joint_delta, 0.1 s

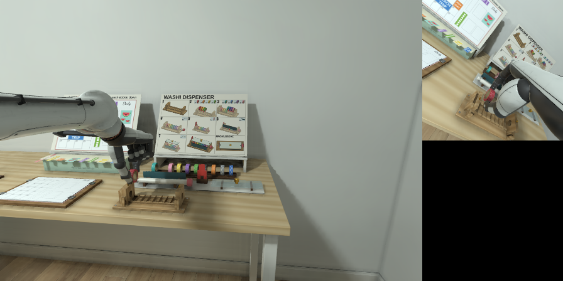R joints -8 -14 110 -17 40 -4, 604 81 886, 22 -1 -97, 97 8 22, 22, tips 21 36 176, 22 95 177, 9 64 90, -15 60 80, -31 59 73. Torso joints 171. Base. Camera -17 -298 1169, 95 18 -25, 18 -98 -1

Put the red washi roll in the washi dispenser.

R499493516500501499485t501514497i502487497m500500500r500500500l501500500 B500500500
